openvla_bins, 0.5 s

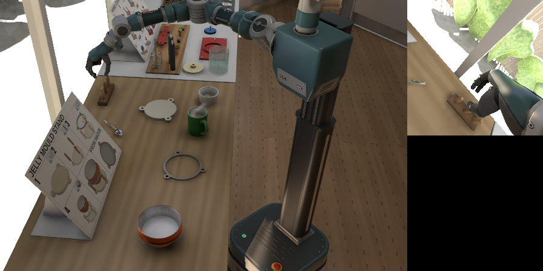R -426 -255 1937, -2 78 63, -98 13 -18, 30, tips 15 25 124, 24 70 125, 6 69 125, -10 40 66, -21 39 60. Base. Camera 1168, 2 -78 -63

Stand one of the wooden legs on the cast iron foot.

127 150 145 128 128 128 79 128 128 128 128 128 128 128 128 128 128 128 128 128 128 128 128 128 128
